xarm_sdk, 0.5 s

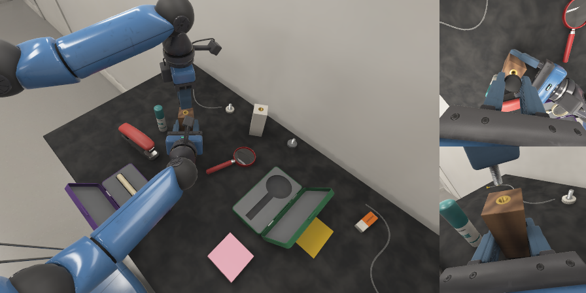R 655 -38 38, 70 63 -34, 67 -74 0, 44. L 654 -42 148, 0 1 -100, -56 -83 0, 28. Base. Camera 333 -415 619, 46 35 -82, 64 -77 3
right.set_servo_cartesian([655.1, -38.1, 37.6, -179.3, -70.0, 41.4])
right.set_gripper_position(402)
left.set_servo_cartesian([653.8, -41.7, 148.4, -179.8, 0.3, -34.1])
left.set_gripper_position(257)
base.move(0.0, 0.0, 0.0)

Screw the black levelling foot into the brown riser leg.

right.set_servo_cartesian([654.2, -38.3, 37.4, -179.4, -70.0, 41.5])
right.set_gripper_position(316)
left.set_servo_cartesian([653.2, -42.3, 139.0, -179.8, 0.2, -34.2])
left.set_gripper_position(0)
base.move(0.1, -0.2, 0.0)
